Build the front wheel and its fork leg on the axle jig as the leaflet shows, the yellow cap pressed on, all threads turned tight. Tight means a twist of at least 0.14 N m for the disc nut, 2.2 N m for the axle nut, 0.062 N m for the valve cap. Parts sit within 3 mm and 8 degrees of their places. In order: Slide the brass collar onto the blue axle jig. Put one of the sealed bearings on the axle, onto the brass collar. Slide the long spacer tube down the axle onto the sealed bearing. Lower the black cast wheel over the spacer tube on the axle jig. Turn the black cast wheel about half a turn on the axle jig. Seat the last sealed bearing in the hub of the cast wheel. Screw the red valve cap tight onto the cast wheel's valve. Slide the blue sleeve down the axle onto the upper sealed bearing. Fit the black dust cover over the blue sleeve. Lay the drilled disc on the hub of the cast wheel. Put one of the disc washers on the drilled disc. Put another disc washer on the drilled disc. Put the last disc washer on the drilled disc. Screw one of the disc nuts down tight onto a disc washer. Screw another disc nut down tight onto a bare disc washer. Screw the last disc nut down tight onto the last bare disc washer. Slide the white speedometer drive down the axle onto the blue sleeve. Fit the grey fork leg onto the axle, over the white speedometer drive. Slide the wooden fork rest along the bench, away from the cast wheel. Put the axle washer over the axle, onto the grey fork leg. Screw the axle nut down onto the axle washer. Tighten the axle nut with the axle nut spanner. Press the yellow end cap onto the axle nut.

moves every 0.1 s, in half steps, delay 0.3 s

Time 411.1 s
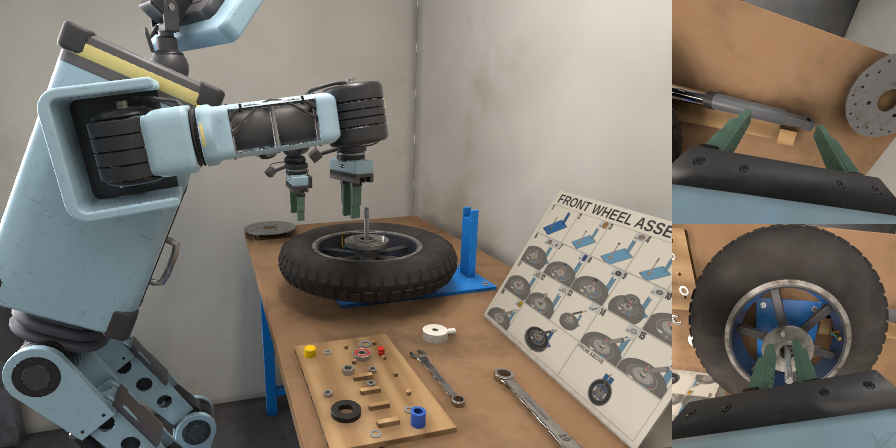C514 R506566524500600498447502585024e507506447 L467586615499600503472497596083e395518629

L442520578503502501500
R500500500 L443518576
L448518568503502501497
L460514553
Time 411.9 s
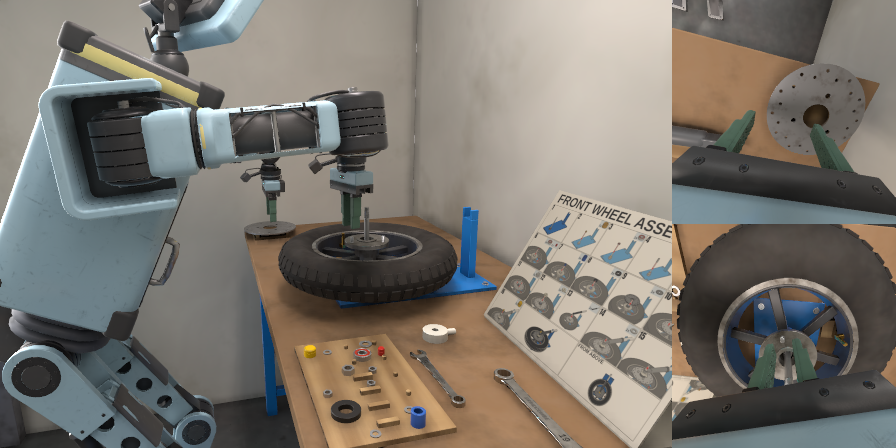C514 R506571524500600498447501585024e508510447 L444594646498600505475495597077e374516626

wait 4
R502510499
R502522499501500497500
R503532496
R501536497e501512497
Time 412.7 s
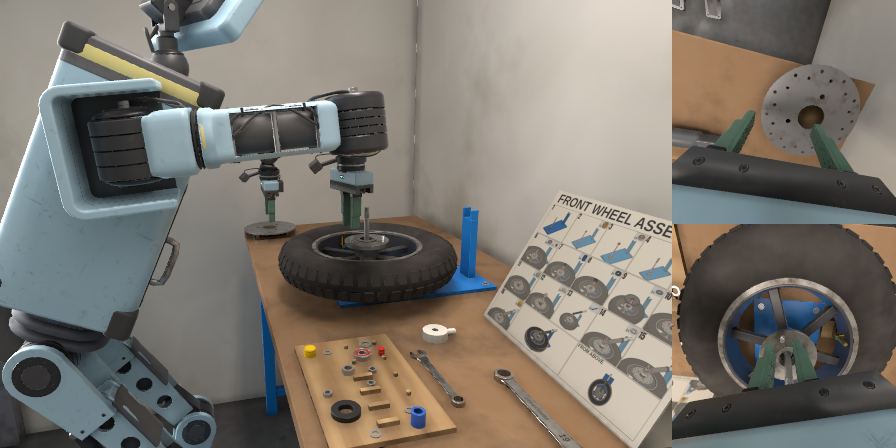C514 R506571524500600498448501585024e508510447 L444594647498600505475494597077e373516626

R502530499
R500518500
R500508500
hold
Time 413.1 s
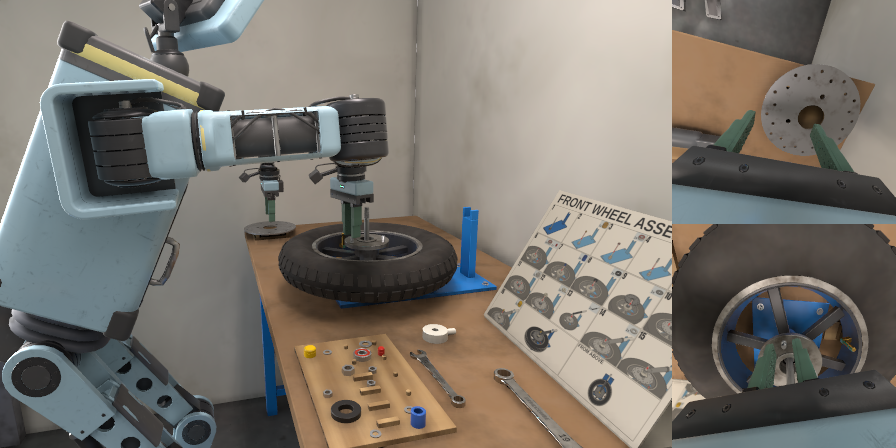C514 R507577523501600499447501585024e508512447 L444594647498600505475494597077e373516626

R500500500502500499476
hold
R500500500500500500500
hold
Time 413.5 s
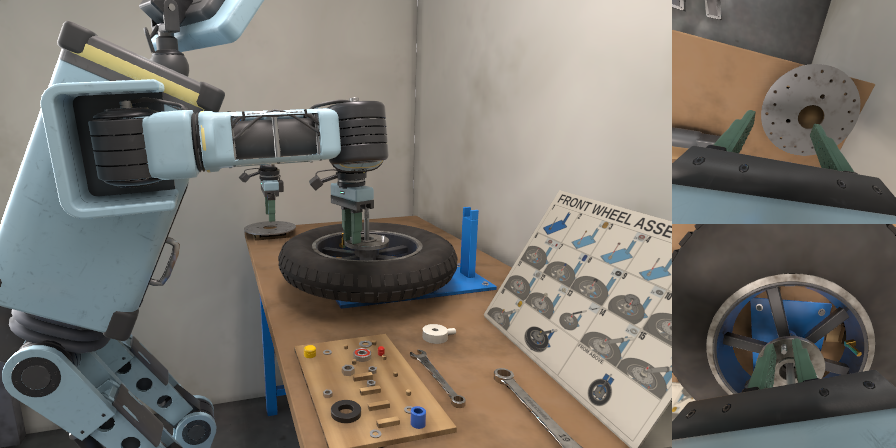C514 R507580523501600499448502585024e508513447 L444594647498600505475495597077e373516626

hold
hold
R501500497500494500500
R504500495500484500500
R509500491500472500500
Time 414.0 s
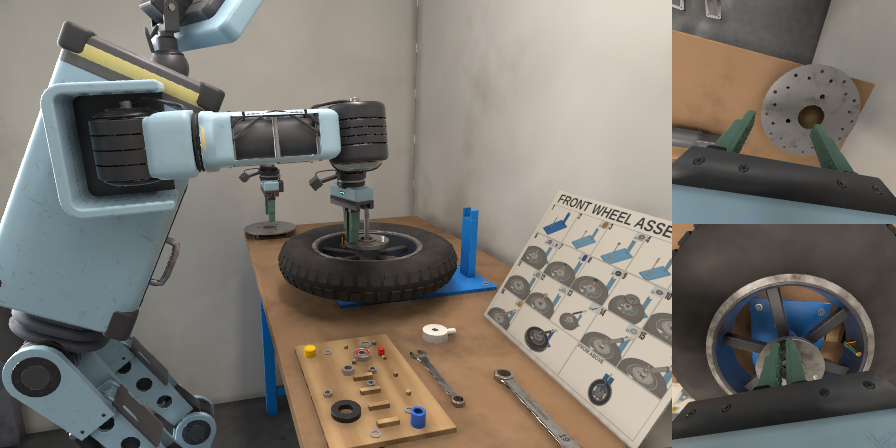C514 R507580523501600499447501585007e508513447 L444594647498600505475494597077e373516626

R512500484499460498500
R517500482497448499500
R523500479496442497500e502494492
R527502479495440496500
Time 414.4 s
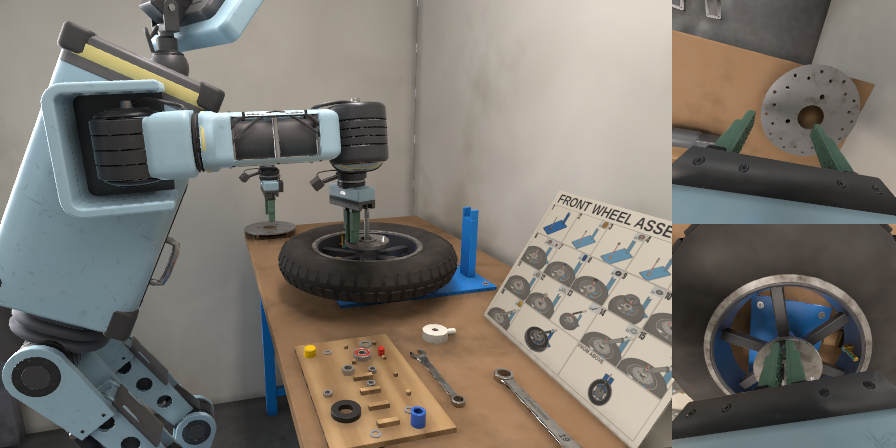C514 R507580523501600500438500578007e508514446 L444594647498600505475495597077e373516626

R532502479495438496500
R535502481494440494500
R537502485496440493500
R536502490499440494500e501494497
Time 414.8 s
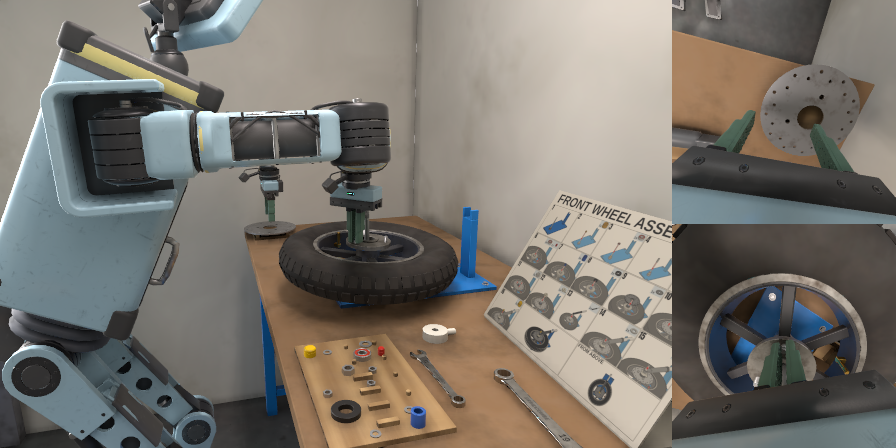C514 R509579521499600501411498546007e509514443 L443594647498600505475495597077e373515626

R535502497499440494500
R533502503501440493500
R532502505502440495500
R529502507501440497500
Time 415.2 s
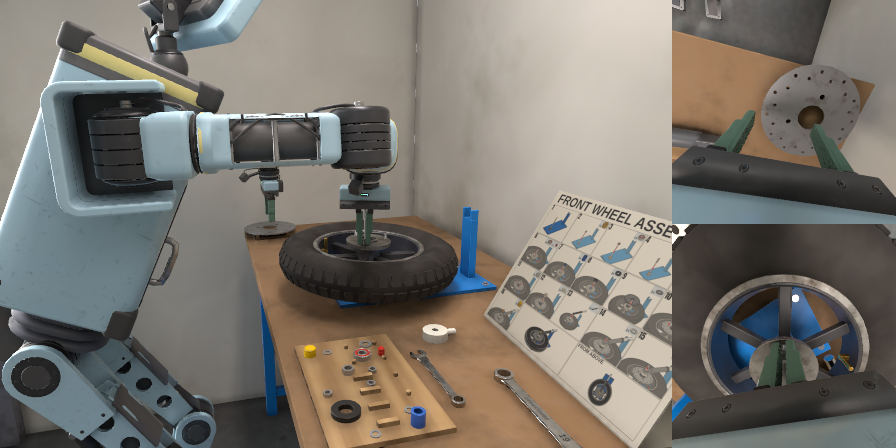C514 R514580518498600499400498501007e509515442 L444594647498600505475495597077e373515626

R526500511500438500500
R524502515500438500500e495498516
R520502516502440499500
R517502518501440497500
